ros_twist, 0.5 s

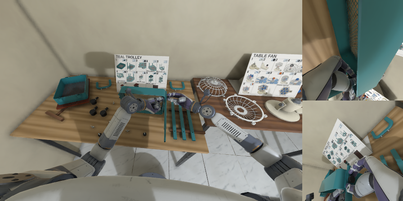R 554 -69 162, 2 100 -1, 94 -2 -35, 26, tips 15 26 124, 24 67 125, 6 67 126, -10 40 66, -22 39 60. L 541 -26 155, 52 -85 6, -11 0 99, 0, tips 15 -41 124, 17 -53 125, 7 -46 63, -10 -43 55, -22 -42 51. Base. Head 5 49. Camera 128 6 619, 65 5 -76, 8 -100 0

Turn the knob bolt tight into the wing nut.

right_twist: {linear: {x: 0.000, y: -0.002, z: -0.002}, angular: {x: -0.03, y: -1.17, z: 0.00}}
right_gripper: {position: 0.026}
right_thumb: {thumb_x: 0.000, thumb_y: 0.000, thumb_z: 0.000}
right_index: {index_x: 0.000, index_y: 0.000, index_z: 0.000}
right_middle: {middle_x: 0.000, middle_y: 0.000, middle_z: 0.000}
right_ring: {ring_x: 0.000, ring_y: 0.000, ring_z: 0.000}
right_little: {little_x: 0.000, little_y: 0.000, little_z: 0.000}
left_twist: {linear: {x: 0.000, y: 0.000, z: 0.000}, angular: {x: 0.00, y: 0.00, z: 0.00}}
left_gripper: {position: 0.000}
left_thumb: {thumb_x: 0.002, thumb_y: -0.003, thumb_z: -0.002}
left_index: {index_x: 0.001, index_y: 0.001, index_z: -0.002}
left_middle: {middle_x: 0.000, middle_y: 0.000, middle_z: 0.000}
left_ring: {ring_x: 0.000, ring_y: 0.000, ring_z: 0.000}
left_little: {little_x: 0.000, little_y: 0.000, little_z: 0.000}
cmd_vel: {linear: {x: 0.000, y: 0.000}, angular: {z: 0.000}}
head: {pan: 0.00, tilt: 0.00}
